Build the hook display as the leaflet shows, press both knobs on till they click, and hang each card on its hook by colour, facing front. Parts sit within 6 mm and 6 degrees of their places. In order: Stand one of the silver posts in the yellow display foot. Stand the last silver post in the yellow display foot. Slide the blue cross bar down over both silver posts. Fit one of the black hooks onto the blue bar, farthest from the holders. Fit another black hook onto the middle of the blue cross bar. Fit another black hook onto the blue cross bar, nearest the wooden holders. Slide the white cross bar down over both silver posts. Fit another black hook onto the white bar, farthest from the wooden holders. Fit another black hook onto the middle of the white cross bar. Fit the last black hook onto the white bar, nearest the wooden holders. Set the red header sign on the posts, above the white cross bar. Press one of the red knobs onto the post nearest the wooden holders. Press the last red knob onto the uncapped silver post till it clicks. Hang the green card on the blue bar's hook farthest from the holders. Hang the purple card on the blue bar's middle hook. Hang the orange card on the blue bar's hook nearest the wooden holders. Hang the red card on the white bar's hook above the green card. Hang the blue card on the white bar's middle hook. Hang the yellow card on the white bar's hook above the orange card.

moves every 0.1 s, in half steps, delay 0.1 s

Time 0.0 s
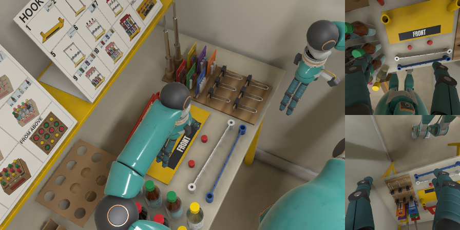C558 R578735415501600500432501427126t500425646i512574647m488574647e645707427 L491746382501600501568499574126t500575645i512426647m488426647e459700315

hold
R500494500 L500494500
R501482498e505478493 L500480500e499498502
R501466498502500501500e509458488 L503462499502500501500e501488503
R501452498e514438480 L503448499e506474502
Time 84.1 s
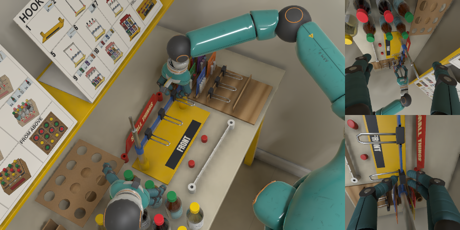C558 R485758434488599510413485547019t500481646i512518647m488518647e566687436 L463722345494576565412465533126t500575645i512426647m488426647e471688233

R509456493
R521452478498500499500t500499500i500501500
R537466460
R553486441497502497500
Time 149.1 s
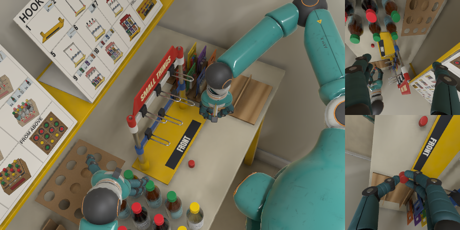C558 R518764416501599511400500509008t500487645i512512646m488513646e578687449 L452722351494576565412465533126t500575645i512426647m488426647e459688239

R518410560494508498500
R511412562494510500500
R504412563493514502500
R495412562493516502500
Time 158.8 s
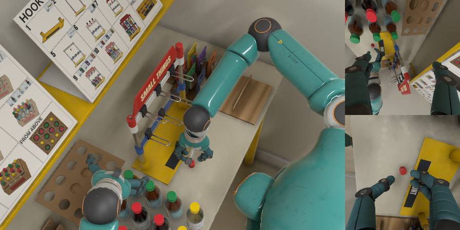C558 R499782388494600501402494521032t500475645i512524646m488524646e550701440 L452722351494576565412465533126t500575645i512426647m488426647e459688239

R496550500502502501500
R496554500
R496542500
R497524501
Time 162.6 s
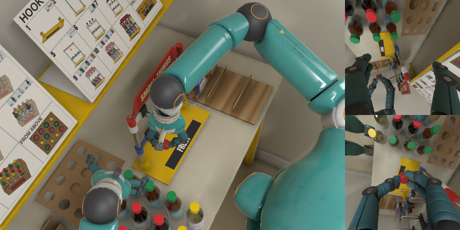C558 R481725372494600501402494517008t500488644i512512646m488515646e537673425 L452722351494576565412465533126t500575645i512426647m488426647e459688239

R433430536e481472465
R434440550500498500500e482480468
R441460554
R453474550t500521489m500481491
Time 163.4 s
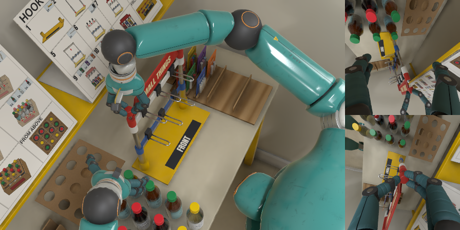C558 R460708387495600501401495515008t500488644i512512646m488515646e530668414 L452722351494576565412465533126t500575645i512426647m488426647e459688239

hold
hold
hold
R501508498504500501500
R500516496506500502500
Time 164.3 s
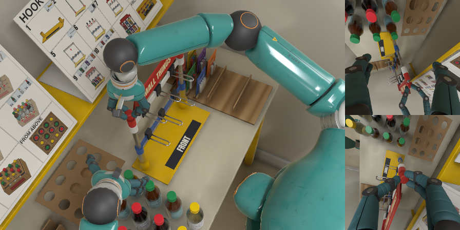C558 R459712387493600504401493515008t500488644i512512646m488515646e530670415 L452722351494576565412465533126t500575645i512426647m488426647e459688239

R500508500
R500504500
hold
hold
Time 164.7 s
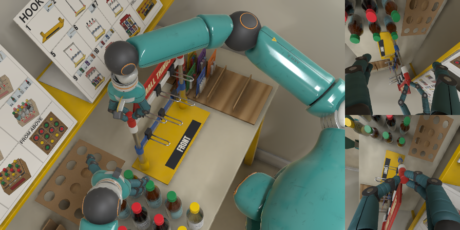C558 R460714387493600504401493515008t500488644i512512646m488515646e530671416 L452722351494576565412465533126t500575645i512426647m488426647e459688239

hold
R499506502
R499510502
R500512500
R500516500501500498500
R499518502
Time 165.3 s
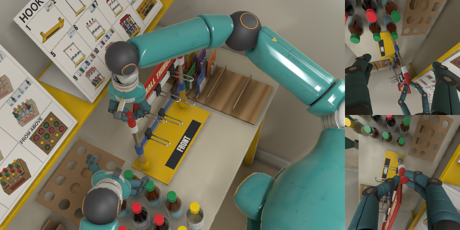C558 R460714387493600503401492515008t500488644i512512645m488515645e530671416 L452722351494576565412465533126t500575645i512426647m488426647e459688239

R499520502
R499520502
Rt500522488m500482493
hold
R499518502
R499510502
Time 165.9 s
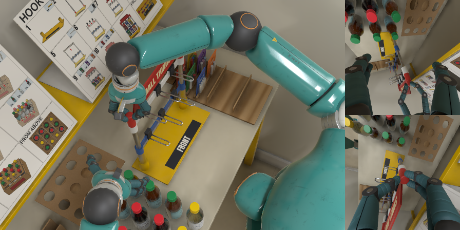C558 R460715387492600504401492515008t500489644i512512645m488515645e530671416 L452722351494576565412465533126t500575645i512426647m488426647e459688239

R499504502
R499496502
R500490500
R500490500
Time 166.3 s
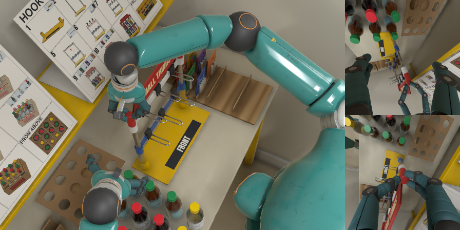C558 R459714387494600504401493515008t500489644i512512646m488515646e530671416 L452722351494576565412465533126t500575645i512426647m488426647e459688239

hold
hold
hold
hold
R500502500
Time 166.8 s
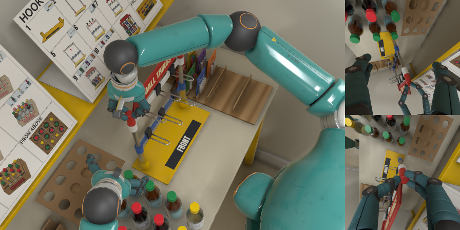C558 R459713387493600504401493515008t500489644i512512646m488515646e530671415 L452721351494576565412465533126t500575645i512426647m488426647e459688239

R501506498
hold
R500502500
hold
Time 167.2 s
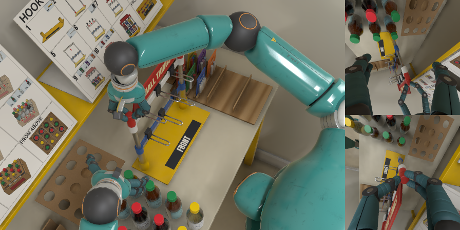C558 R459714387493600504401493515008t500489644i512512646m488515646e530671416 L452721351494576565412465533126t500575645i512426647m488426647e459688239

hold
Rt500511495i500491497m500490497
Rt500499500i500499500m500499500
Rt500499500i500501500m500501500
Rt500498500i500503500m500503500
Rt500498500i500504500m500504500
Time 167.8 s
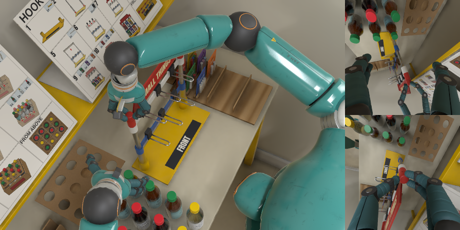C558 R459714387493600504401493515012t500486645i512513646m488516646e530671415 L452722351494576565412465533126t500575645i512426647m488426647e459688239

Rt500493500i500508500m500507500
Rt500492500i500508500
Rm500502500
Rt500496500
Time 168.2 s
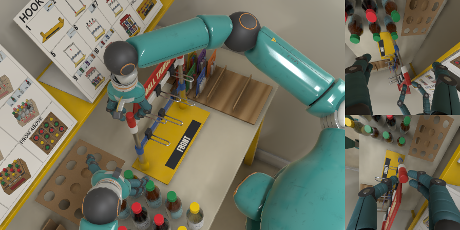C558 R459714387494600504401493515022t500481645i512519646m488522646e529671415 L452722351494576565412465533126t500575645i512426647m488426647e459688239

Rt500498501
hold
hold
R502480501
R504462500e504476491
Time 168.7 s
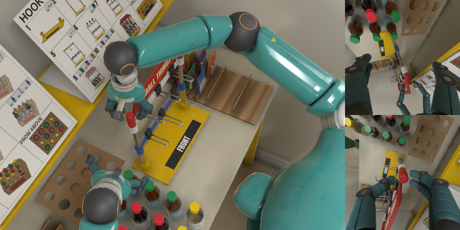C558 R459714387494600504401493515030t500476645i512523646m488523646e529671415 L452722351494576565412465533126t500575645i512426647m488426647e459688239

R503468499
hold
R500502500
hold
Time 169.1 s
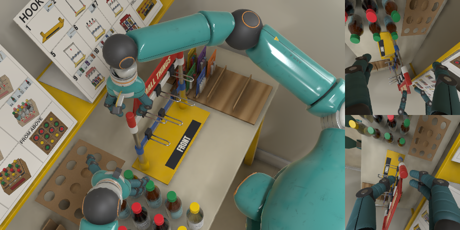C558 R460709387494600504401493515030t500476646i512523646m488522646e530668414 L452722351494576565412465533126t500575645i512426647m488426647e459688239

hold
R497498501 B498500500
R490498505 B495500500
R486500508 B492500500
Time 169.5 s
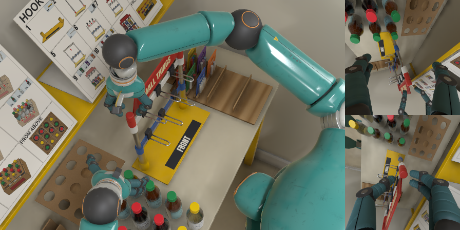C558 R460709387494600504401493515030t500476646i512523646m488522646e530668414 L452722351494576565412465533126t500575645i512426647m488426647e460688239

R484500509 B490500500
R479500511 B488500500
R476500512 B486500500
R474500512 B486500500
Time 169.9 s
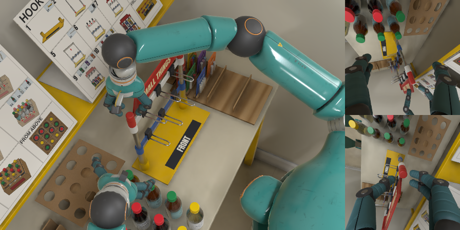C558 R459709387494600504401493515030t500476646i512523646m488522646e531668409 L457722349494576565412465533126t500575645i512426647m488426647e463688237

R476500512 B486500500
R476500512 B487499500
R479502511 B488499500
R484500509 B491500500
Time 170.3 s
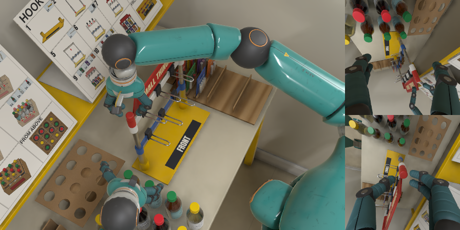C558 R460709387494600504401493515030t500476646i512523646m488522646e533669402 L462722346494576565412465533126t500575645i512426647m488426647e469688234

R487500506 B494500500
B497500500
hold
hold
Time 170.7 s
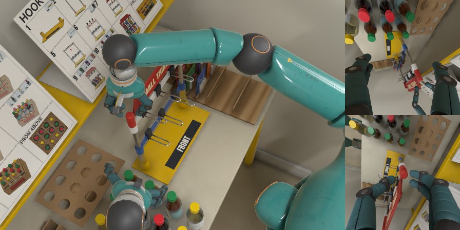C558 R460709386494600504401493515030t500476646i512523646m488522646e534670397 L464722345494576565412465533126t500575645i512426647m488426647e471688233

R499500502
hold
hold
R501496503
R508480518499502504500
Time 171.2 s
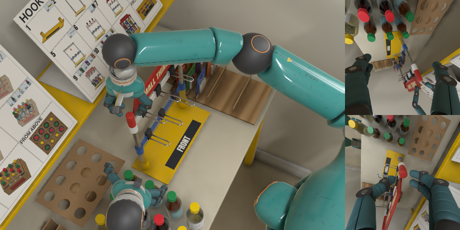C558 R460709387494600504401493515030t500476646i512523646m488522646e534670397 L464722345494576565412465533126t500575645i512426647m488426647e471688233

R518460537499506508500
R531448559498508512500
R541448573496510511500
R546458586496510511500
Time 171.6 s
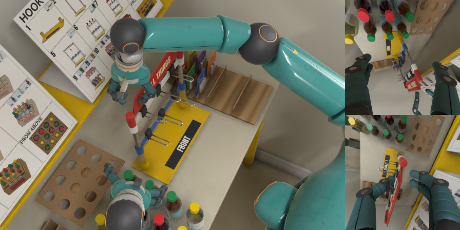C558 R462703392490599504402489518030t500476646i512523646m488522646e540667404 L464722345494576565412465533126t500575645i512426647m488426647e471688233

R549472591496508509500e564492567
R550486592497506507500e566498564
R552494593498506506500e563504558
R552504593498506506500e561512553
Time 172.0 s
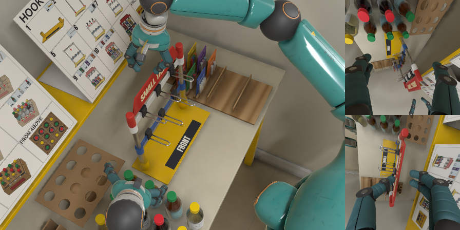C558 R473695413481598502405481525030t500476646i512523646m488522646e553665419 L464722345494576565412465533126t500575645i512426647m488426647e471688233

R552510593496506505500e559514548
R552516593497506503500e559514542
R550528592499508502500
R547532589499508504500
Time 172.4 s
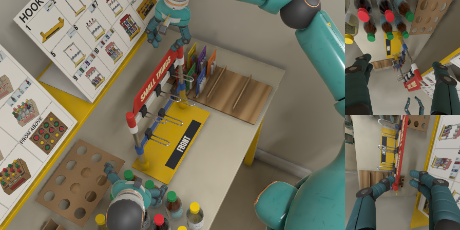C558 R485697433478598500407479530030t500476646i512523646m488522646e567668430 L464722345494576565412465533126t500575645i512426647m488426647e471688233

R546540586499506504500
R543552583499506502500
R540562575499506502500
R533574566499508502500m500501500
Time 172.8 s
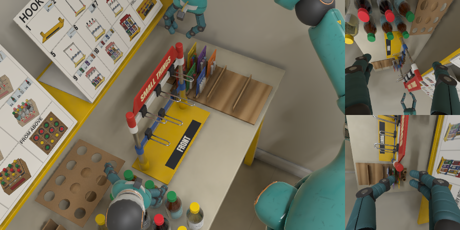C558 R495705452476597501409477535030t500476646i512523646m488522646e578674437 L464722345494576565412465533126t500575645i512426647m488426647e471688233

R527584558500508500500e534530517
R520592548500508500500e527530514
R515598538500506500500e521534512
R512602530501506498500
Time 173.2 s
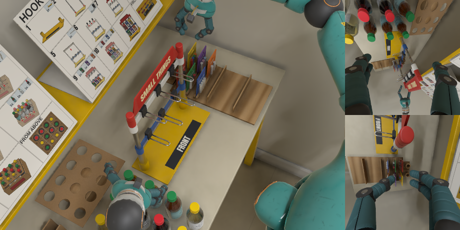C558 R501723464475597501411477540030t500476646i512523646m488523646e585681441 L464722345494576565412465533126t500575645i512426647m488426647e471688233

R508604524501508498500
R502606516501508498500
R500600511501506498500
R500582506501504498500
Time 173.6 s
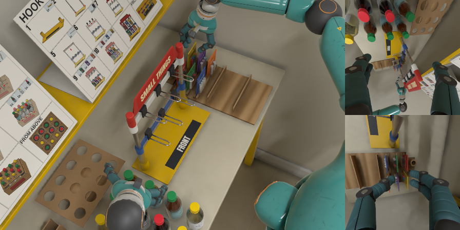C558 R503745469477597503413478544030t500476646i512523646m488523646e587689443 L464722345494576565412465533126t500575645i512426647m488426647e471688233

R499560504503504499500
R498534499
hold
hold
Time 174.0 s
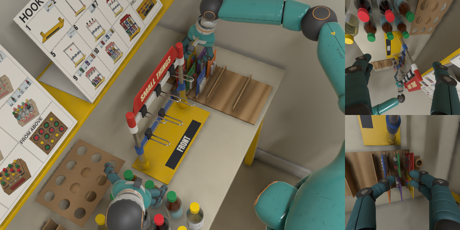C558 R502758470478597504414478546030t500476646i512523646m488523646e586695443 L464722345494576565412465533126t500575645i512426647m488426647e471688233

hold
hold
R498522499t500505500i500496500m500496500e494502500
R496544499
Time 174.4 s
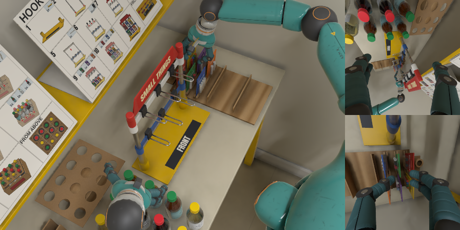C558 R502759470478597504414478546030t500476646i512523646m488523646e586695443 L464722345494576565412465533126t500575645i512426647m488426647e471688233

R496550499t500505500m500496500
R496540499t500504500i500496500m500496500
R498522499t500502499i500499500m500499500
Rt500509496i500494498m500494498
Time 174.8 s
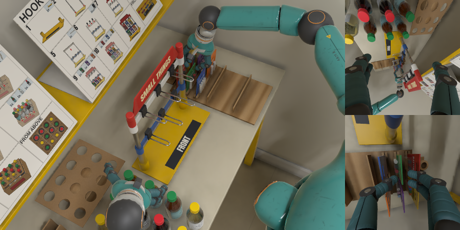C558 R502769470478597504414478546019t500482645i512518646m488518646e584698443 L464722345494576565412465533126t500575645i512426647m488426647e471688233

Rt500502500i500499500m500499500
Rt500506498i500495499m500495499
Rt500498502i500500501m500500501
Rt500501502i500498501m500497501
Rt500501502i500498501
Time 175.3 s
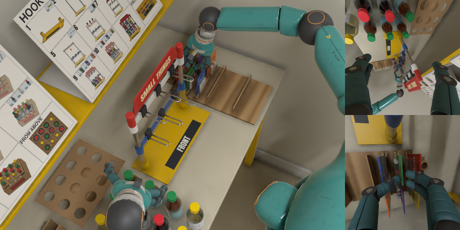C558 R502769470478597504414478546011t500487644i512515646m488515646e584699443 L464722345494576565412465533126t500575645i512426647m488426647e471688233

Rt500504501i500496501m500496501
Rt500505500i500495500m500495500
Rt500506500i500495500m500495500
Ri500494500m500494500
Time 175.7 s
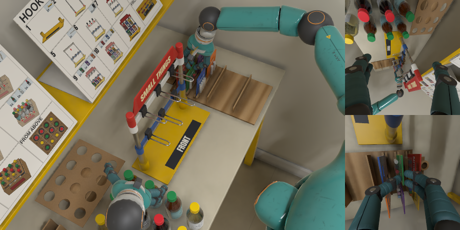C558 R502769470478597504414478546004t500490646i512511647m488511647e584699443 L464722345494576565412465533126t500575645i512426647m488426647e471688233

Rt500501500i500499500m500499500
Rt500507496i500495497m500495497
Rt500513493i500491495m500491495
Rt500517491i500488494m500488494
R500492500t500515492
R500482500m500488495
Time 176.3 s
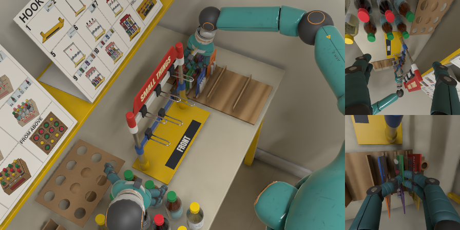C558 R502769470478597504414478546000t500494645i512509646m488509646e584699443 L464722345494576565412465533126t500575645i512426647m488426647e471688233

R501468498
R501458498
R503452499
R503450499
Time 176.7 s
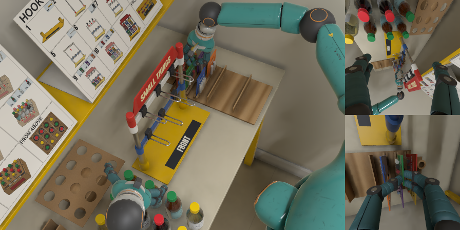C558 R502763470478597505414478546000t500494645i512509646m488508646e585696443 L464722345494576565412465533126t500575645i512426647m488426647e471688233

R506440496
R509428488
R516418474501500503500e530456501
R526416459503500503500
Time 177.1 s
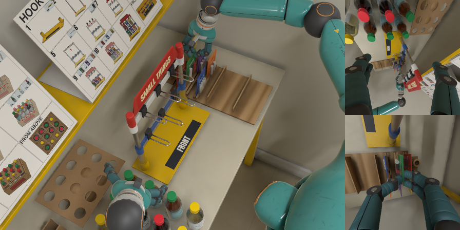C558 R503750468477597505414478546000t500494645i512509646m488508646e587691443 L464722345494576565412465533126t500575645i512426647m488426647e471688233

R536428439501498503500
R542444424500498504500
R542466413
R538480405
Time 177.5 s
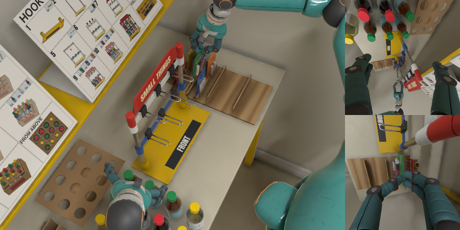C558 R510734456474596506414474545000t500494645i512509646m488508646e599682443 L464722345494576565412465533126t500575645i512426647m488426647e471688233

R530496400500500500500
R521510399
R509524398499500502500
R495532400e474502501
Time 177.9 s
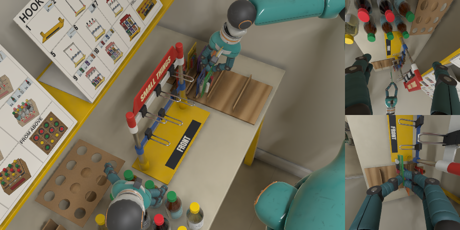C558 R517733435473596507415473545000t500494645i512509646m488508646e606680442 L464722345494576565412465533126t500575645i512426647m488426647e471688233

R481540403e452504501
R469544409500502500500
R457546415
R449552421
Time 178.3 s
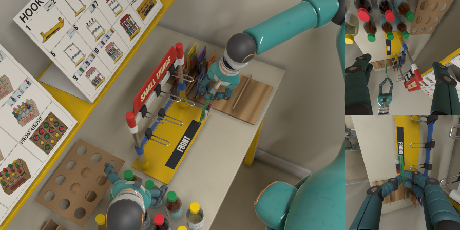C558 R513740415472596508415472545000t500494645i512509646m488508646e597681443 L464721345494576565412465533126t500575645i512426647m488426647e471688233

R442550428499500502500
R438548433
R437546442
R439540451499502502500e423524473
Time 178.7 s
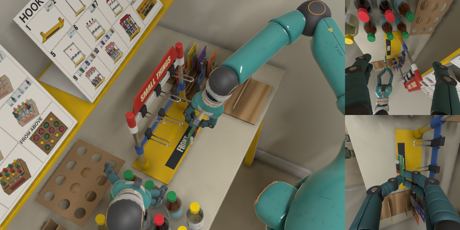C558 R501751399472596508416472546000t500494645i512509646m488508646e576688440 L464722345494576565412465533126t500575645i512426647m488426647e471688233

R449530470e445516477
R462518488501500503500
R479506498
hold
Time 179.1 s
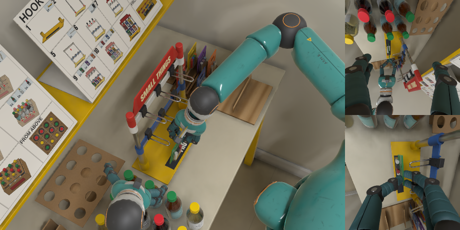C558 R491758392472596508416471547000t500494645i512509646m488508646e564692435 L464722345494576565412465533126t500575645i512426647m488426647e471688233

hold
hold
hold
R490502503500498506500
R482504508499496513500
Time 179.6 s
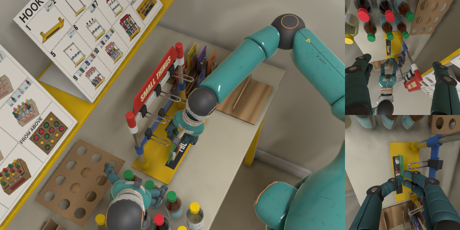C558 R489758392471595508416471546000t500494645i512509646m488508646e563693435 L464722345494576565412465533126t500575645i512426647m488426647e471688233

R479506511502498516500
R480504512506500517500
R482504513510500519500
R480504512513498522500
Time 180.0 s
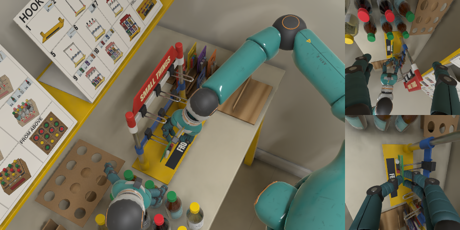C558 R485759394461592510419461544000t500494645i512509646m488508646e565695435 L464722345494576565412465533126t500575645i512426647m488426647e471688233

R478508513513496527500
R478510513515496529500
R480508512513496527500
R484506509511496521500
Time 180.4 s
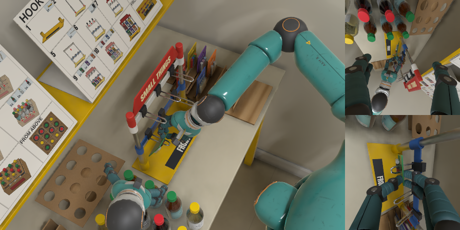C558 R480760397445582517427443538000t500494645i512509646m488508646e566698437 L464722345494576565412465533126t500575645i512426647m488426647e471688233

R492504505506498513500
R497502501
hold
hold
